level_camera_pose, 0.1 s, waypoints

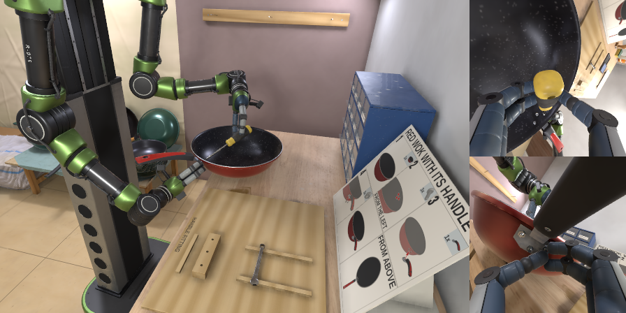R -95 497 827, 76 -41 51, 22 -57 -79, 0, tips 0 -8 129, 12 8 131, -12 1 128. L 27 426 920, 1 75 -66, 17 -66 -74, 25, tips 0 21 144, 12 -21 145, -12 -21 146. Base. Camera 1439, 1 49 87, 100 -2 0
R476624457576459551522443421000t500500500i500500500m500500500 L507607480501575434517434426025t500500500i500500500m500500500 B500500500

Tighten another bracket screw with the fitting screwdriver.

R476624457576460552524443421001t500507496i500491495m500499499 L508606480500578438521439424011t500474487i500522492m500523491 B501500500
